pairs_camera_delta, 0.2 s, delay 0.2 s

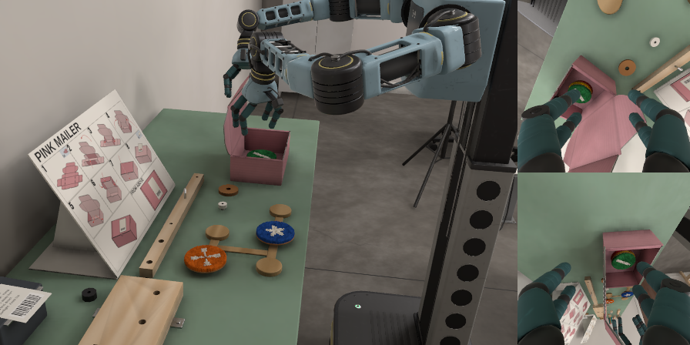R -45 -249 1637, -5 100 -4, 99 4 -16, 88, tips 19 -52 131, 19 52 131, -19 50 131, -19 -50 131. L -9 -127 1355, -13 74 66, -86 24 -45, 64, tips 19 40 131, 19 -39 131, -19 -40 131, -19 46 131. Base. Camera 1432, 3 -90 -44

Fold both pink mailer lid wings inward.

R: position x=+0 y=+1 z=+0 grip=-12 thumb thumb_x=+0 thumb_y=+6 thumb_z=+0 index index_x=+0 index_y=-7 index_z=+0 middle middle_x=+0 middle_y=-8 middle_z=+0 ring ring_x=+0 ring_y=+8 ring_z=+0 | L: position x=-49 y=-15 z=-27 rotation rx=+6.7 ry=+24.0 rz=+13.3 grip=-14 thumb thumb_x=+0 thumb_y=-8 thumb_z=+0 index index_x=+0 index_y=+7 index_z=+0 middle middle_x=+0 middle_y=+8 middle_z=+0 ring ring_x=+0 ring_y=-6 ring_z=+0 | base forward=+0 left=+0 turn_left=+0.0
